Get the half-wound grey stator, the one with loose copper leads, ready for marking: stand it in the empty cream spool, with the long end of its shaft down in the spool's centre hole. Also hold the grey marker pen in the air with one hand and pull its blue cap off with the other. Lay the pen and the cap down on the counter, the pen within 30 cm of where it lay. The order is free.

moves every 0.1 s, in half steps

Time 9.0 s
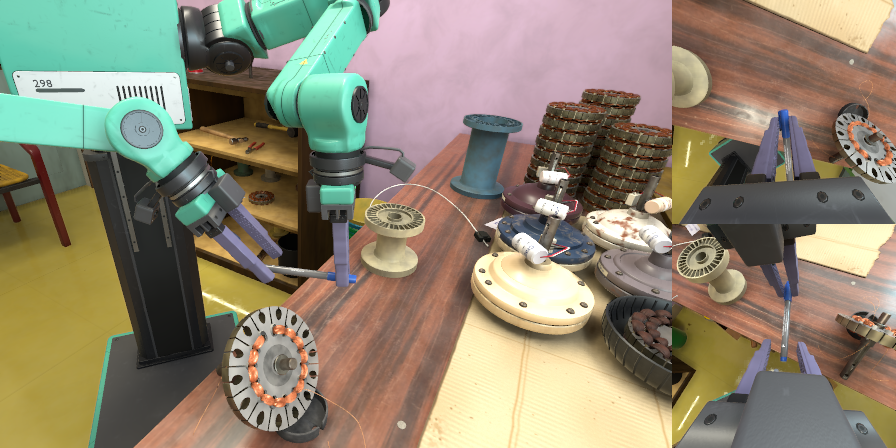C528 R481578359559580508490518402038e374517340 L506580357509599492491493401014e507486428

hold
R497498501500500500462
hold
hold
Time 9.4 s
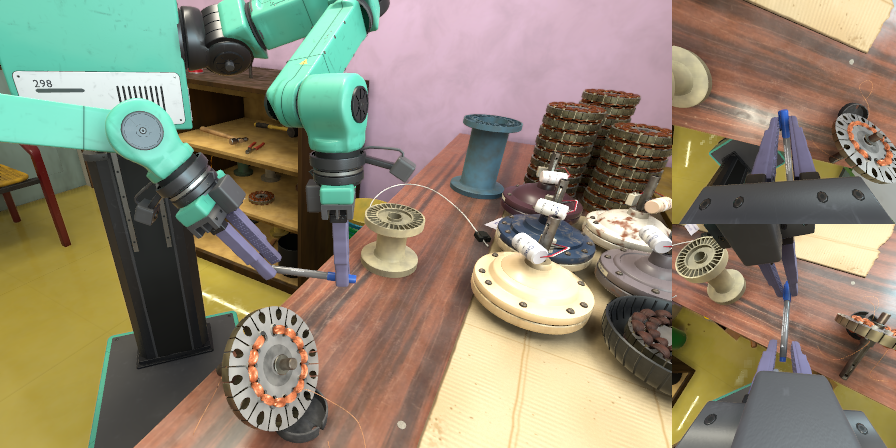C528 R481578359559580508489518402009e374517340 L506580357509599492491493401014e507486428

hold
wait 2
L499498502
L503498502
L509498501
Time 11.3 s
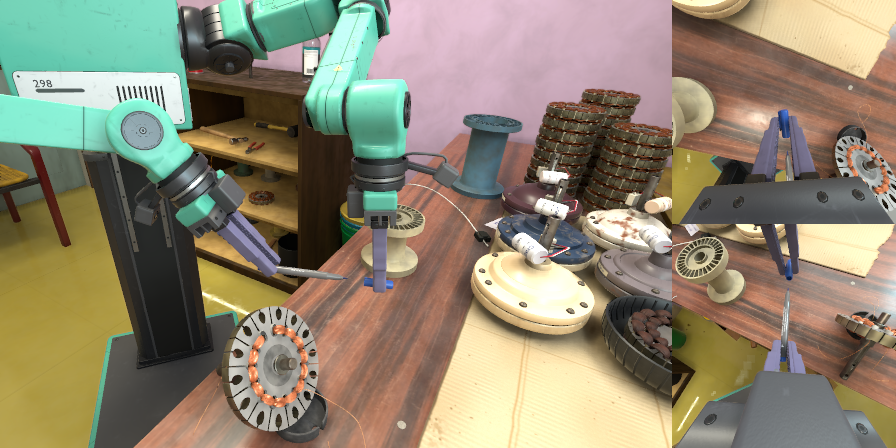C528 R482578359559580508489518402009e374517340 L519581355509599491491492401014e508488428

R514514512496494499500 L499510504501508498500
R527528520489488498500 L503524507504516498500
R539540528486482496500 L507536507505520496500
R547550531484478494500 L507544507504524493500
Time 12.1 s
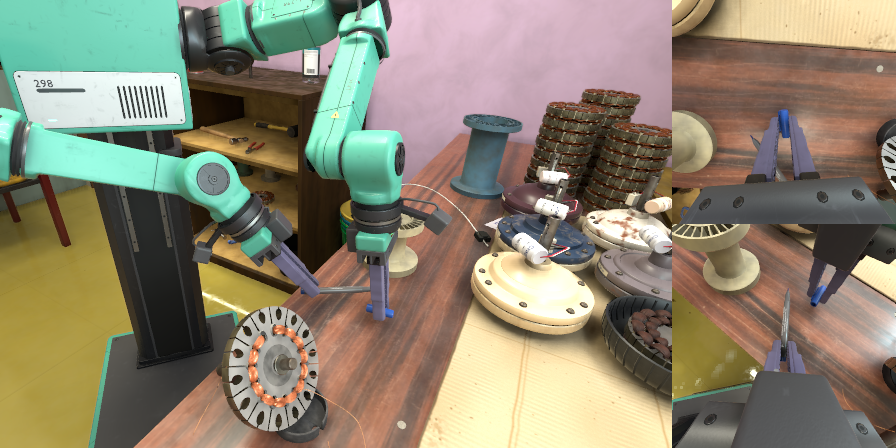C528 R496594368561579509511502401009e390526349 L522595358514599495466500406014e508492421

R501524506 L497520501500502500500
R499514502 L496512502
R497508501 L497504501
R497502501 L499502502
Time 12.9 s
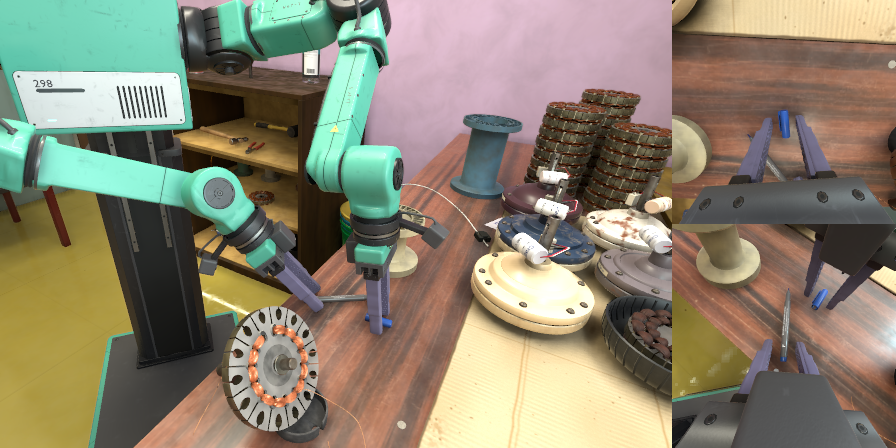C528 R497599369561579508513500401034e391529351 L522600358514599495464500407034e508494419

hold
hold
hold
hold
hold
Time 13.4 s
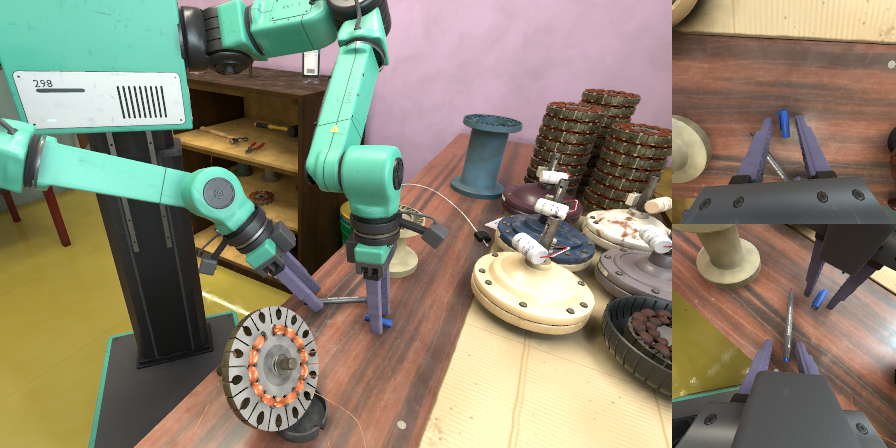C528 R497599369561579508513500401034e391529351 L522600358514599495464500407034e508494420

Le491486484
Le487478477
R494492501 L498492499497502498500
R493484500e498484492 L497488501494502498500e498488506
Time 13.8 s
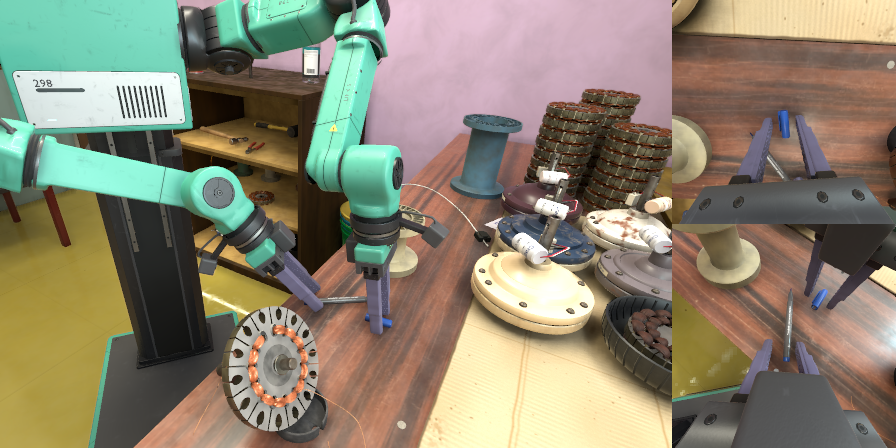C528 R497599369561579508513500401034e391529350 L522599358514599494464500407034e507491417

R482470495 L496480499488506499500
R463458490 L496472495480510501500
R443450481 L491466489474512502500
R426446475 L481462485470516502500
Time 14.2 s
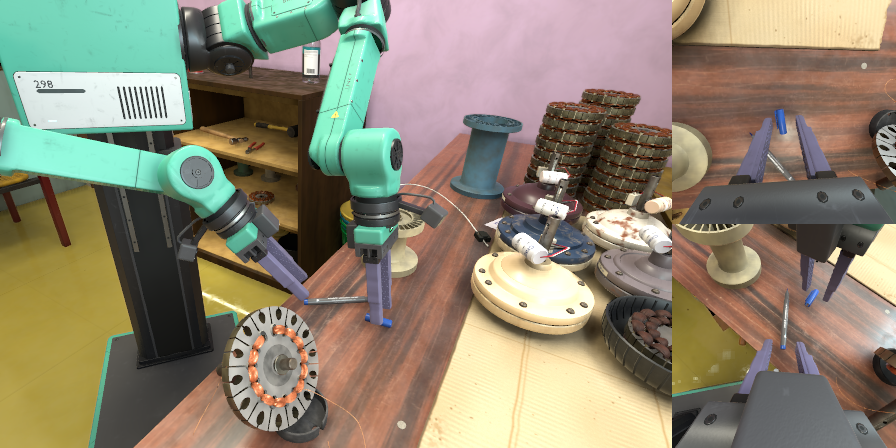C528 R490591366561579508513500401034e383523344 L521594356512597480458487410034e508489427

R416444471501498498500 L473464480468516501500e515524575
R410446469 L466470472466516501500e513540567
R410448469 L462474470466516501500e509546559
R410450469 L461472469467516502500e505552554
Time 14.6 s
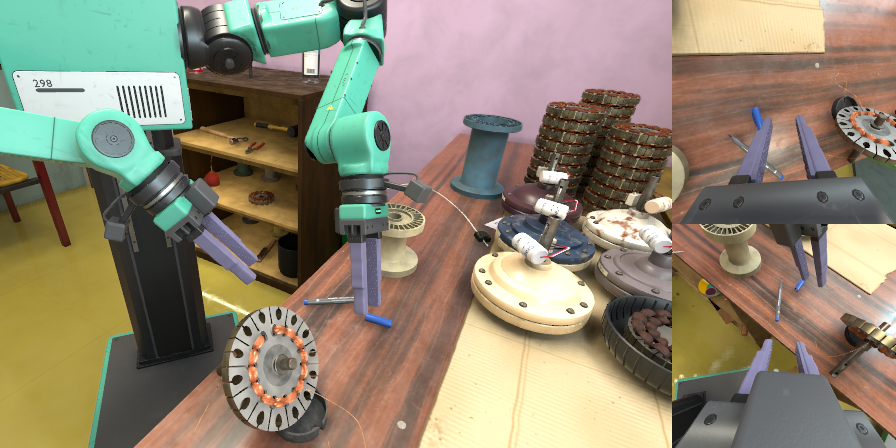C528 R471579359562578508513500401034e363515338 L515588350508589455447465422034e511496442

R420454473 L461472469467516502500e502558552
R432462479 L459472471466516501500e497562548
R451474484 L458470472466518501500e493562543
R469484492 L460470473466518501500e491558535
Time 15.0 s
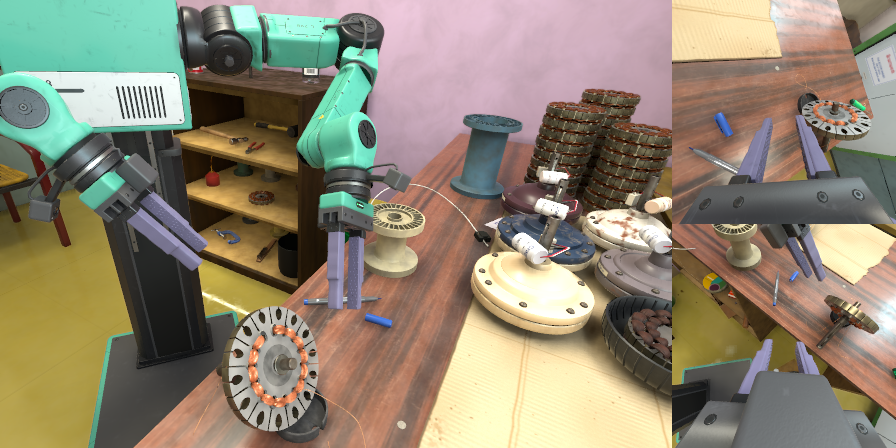C528 R457570354562578508513500401034e347508338 L506582343500575434439447441034e510510452

R485492497 L460472473466516501500e487556527
L460472473466516501500e485560523
L462472475467516502500
L466474480472514503500
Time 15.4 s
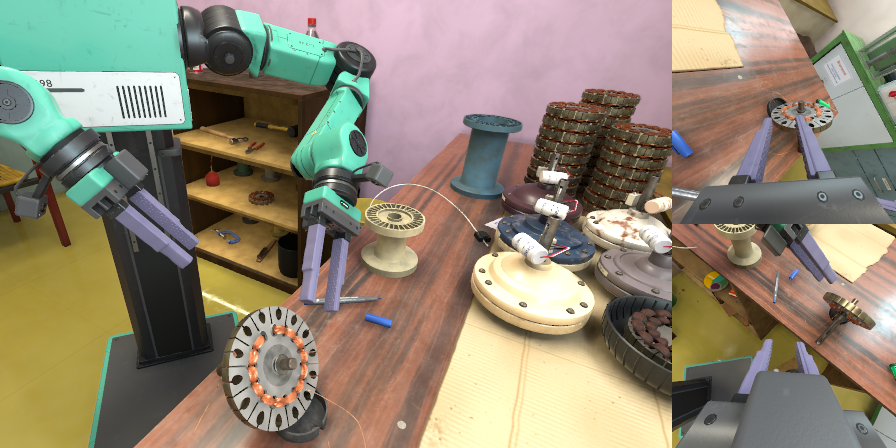C528 R455570353562578509514500401034e346507338 L498576337490556418434435464034e507522458

L474480485480510501500
L482488491487506501500
L491492496493504500500
hold
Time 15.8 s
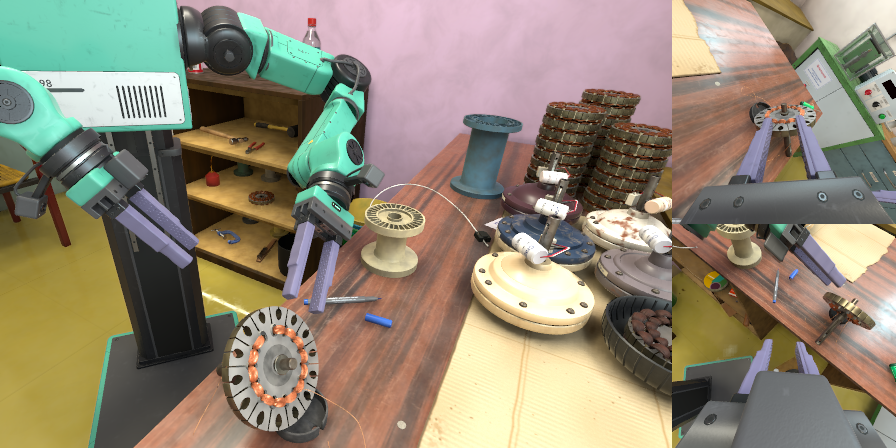C528 R455570353562578509514500401034e346507338 L494573334485547413432431475034e505527459

hold
hold
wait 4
L498502496499500502500
L498506489496502502500
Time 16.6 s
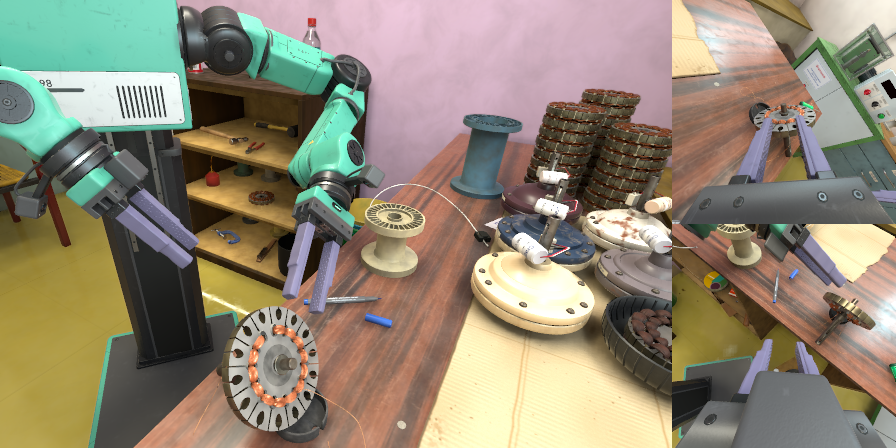C528 R455570353562578509514500401034e346507338 L494573334484546413432431475034e505527458

L497512476493504503500
L494520465492506504500
L490522457492506504500
L489522455492506504500
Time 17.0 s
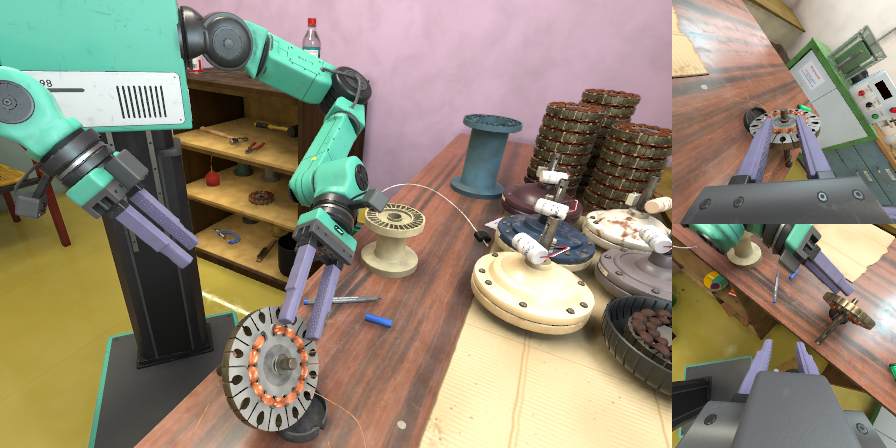C528 R455570353562578509514500401034e346507338 L493578327479541411434427482034e505533451

L489518459493506503500
L490514467
L493510478
L493506486500500500500
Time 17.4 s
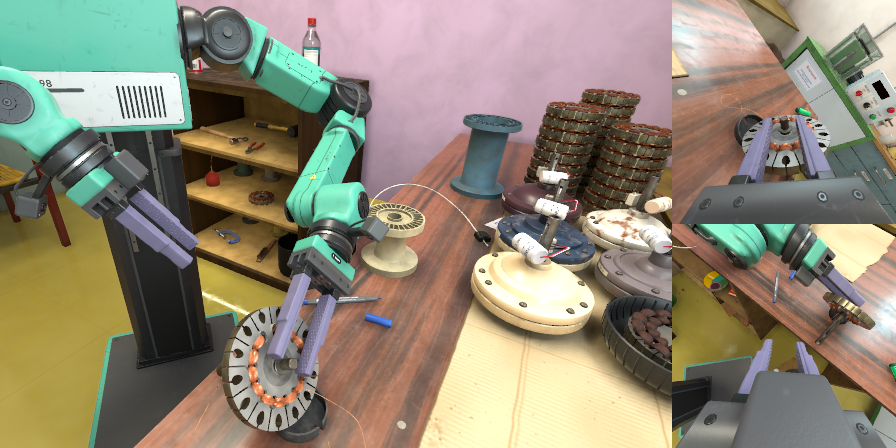C528 R455570353562578509514500401034e346507338 L491581319476538411435426486034e505537444

L494502491
L497500493
hold
hold
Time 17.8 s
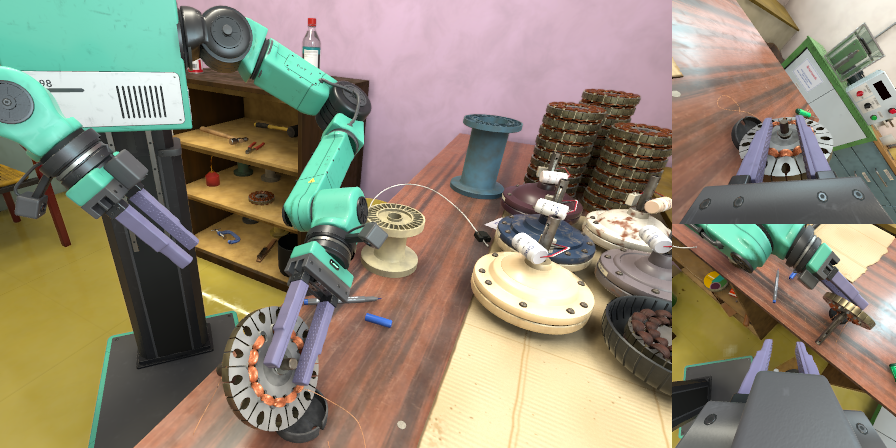C528 R455570353562578509514500401034e346507338 L491582317476538411435426486034e505538442

L498498503500500500466
hold
hold
hold
hold
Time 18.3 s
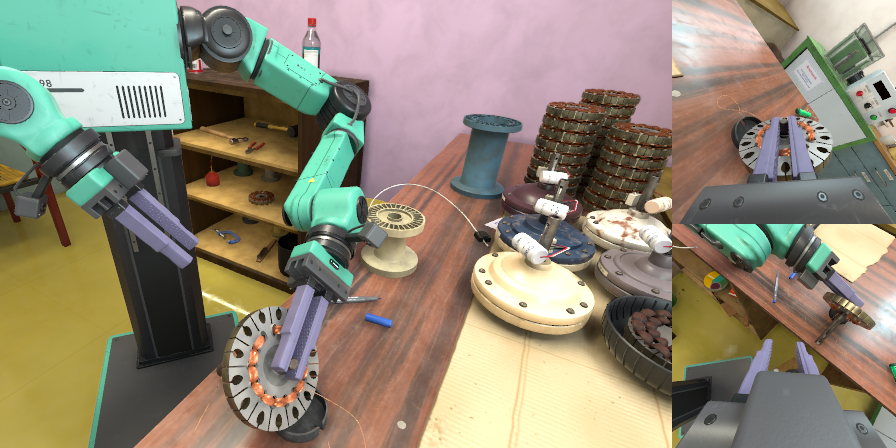C528 R455570353562578509514500401034e346507338 L491582317476538411435426486012e505538442

hold
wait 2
L496496502498500496500
L493492503497500493500
L488486507493500488500
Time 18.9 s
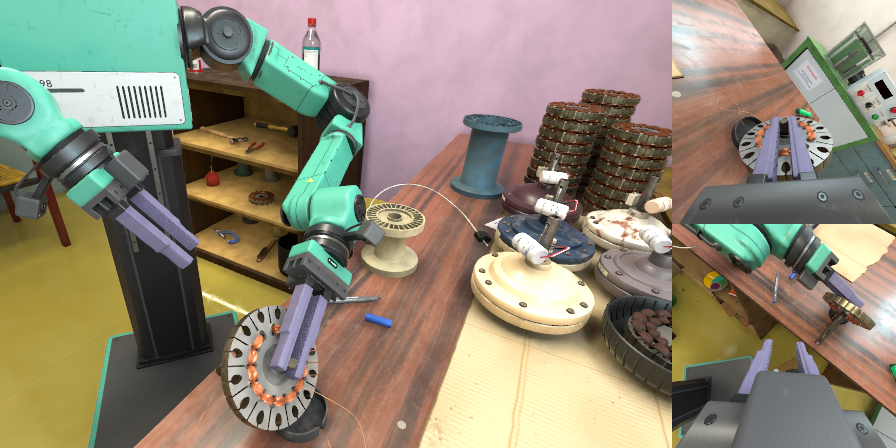C528 R455570353562578509514500401034e346507338 L490582317477538410433427486012e504539443

L483478508488500482500
L478472512483500475500
L474466514481500471500
R497498501 L471466514481500468500
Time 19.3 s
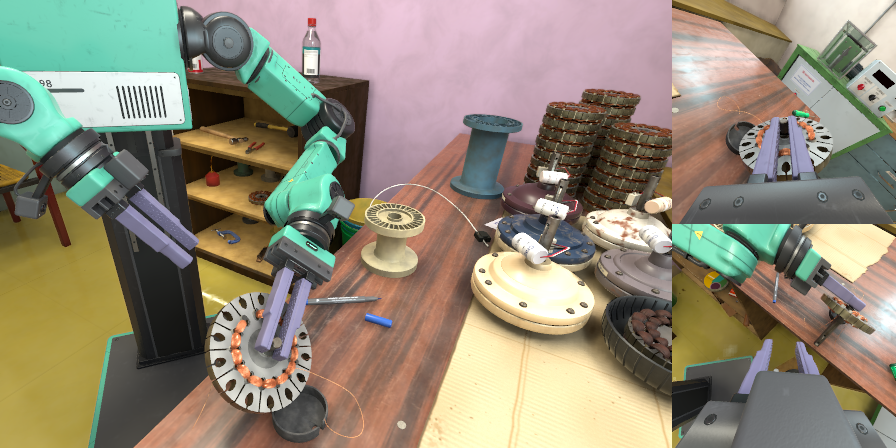C528 R455570353562578509514500401034e346507338 L486577319484533407422438492012e497547449

L470466516481502468500
L472466520481502471500
L477464523482504473500
L490460534482506476500
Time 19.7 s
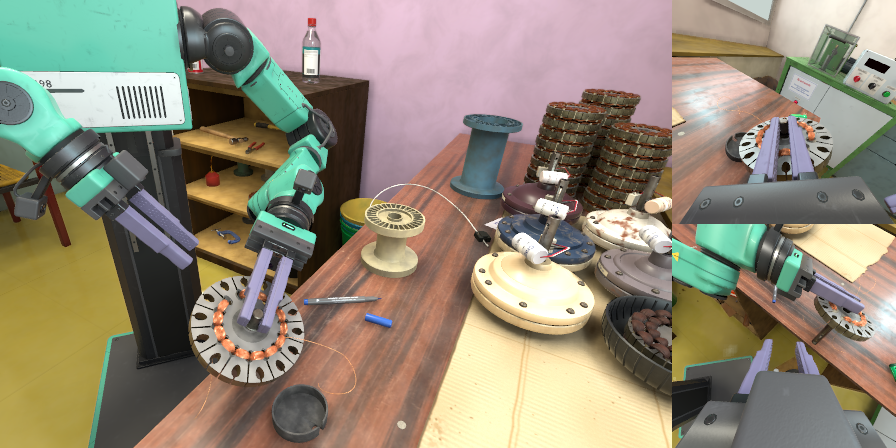C528 R455570353562578509514500401034e346507338 L481570324489523403408460501012e489554455

L503456545484508480500
L521454555486510486500
L533454563488514489500
L540456567489514491500
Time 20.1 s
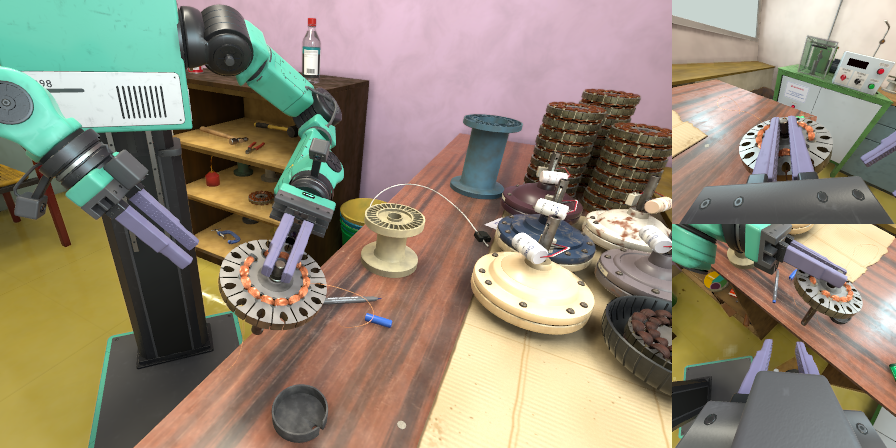C528 R455570353562578509514500401034e346507338 L487562337483516403405471512012e491545467

L544454568491514492500
L544452568490516493500e514426540
L544450568490516493500e502442533
L546450569488516492500e487470530
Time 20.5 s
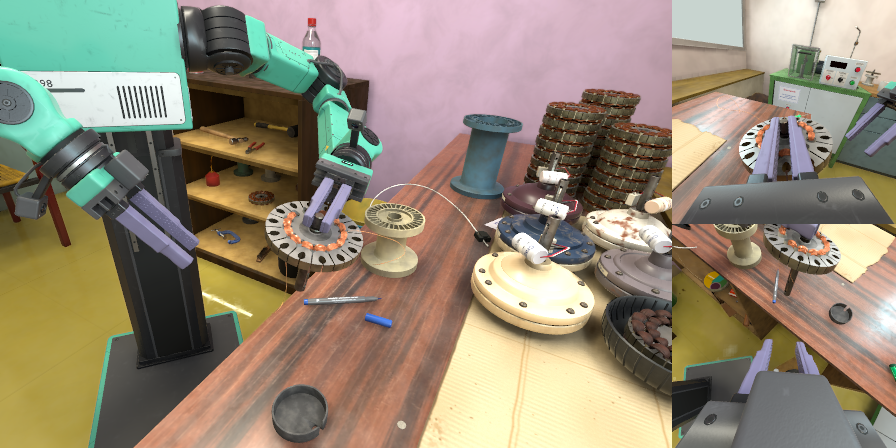C528 R455570353562578509514500401034e346507338 L497554353472512405406478525012e493529477

L545450570488516492500e479494524
L546452571489514495500e476510518
L547452570489514495500e478524507
L547454570490516493500e485532497
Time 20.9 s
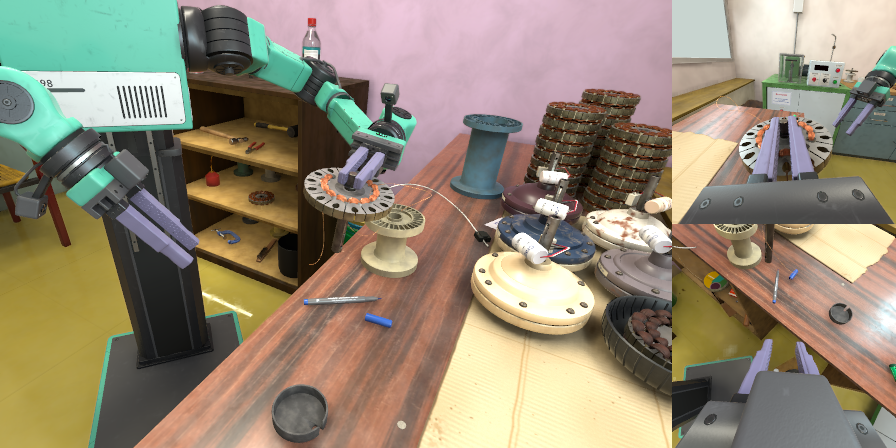C528 R455570353562578509514500401034e346507338 L508545369461509408408486537012e488530482

L549460571490516493500e493534488
L550466574489514495500e499536480
L550474574489514495500e509526475
L550482574489514495500e523504477
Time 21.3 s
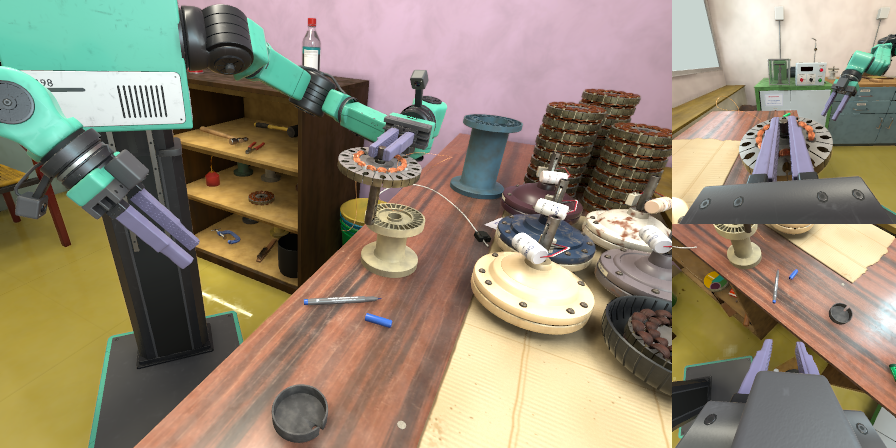C528 R455570353562578509514500401034e346507338 L519541385451507413413493548012e487536479

L547490570489514495500
L541492558489512495500
L530492546491510496500
L519490532494506498500
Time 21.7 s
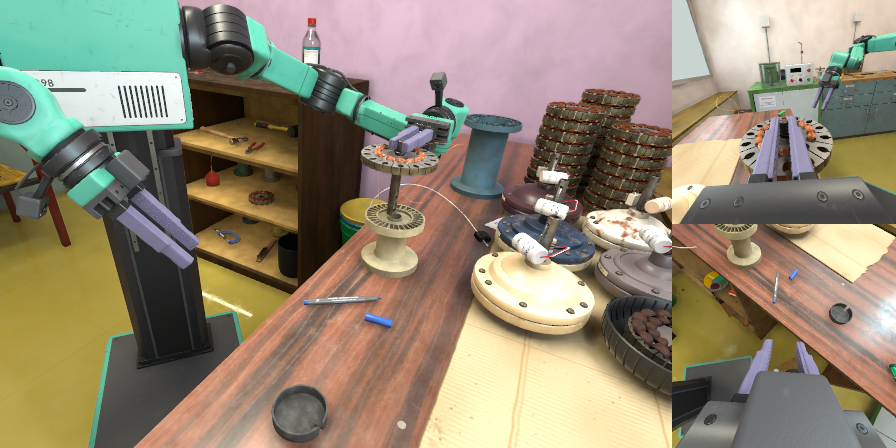C528 R455570353562578509514500401034e346507338 L528542398444505417417499556012e493533475

L509488518496504499500
L503488507496502499500
L499488502
hold
